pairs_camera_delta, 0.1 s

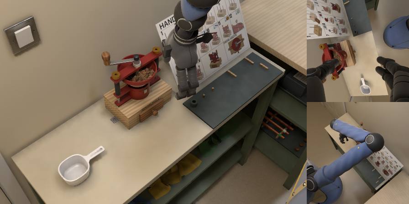R 64 -79 1078, -8 46 88, 36 84 -41, 106, tips 0 -65 177, 15 64 179, -15 64 178. Base. Camera 1095, 0 -63 -78

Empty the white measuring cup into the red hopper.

done
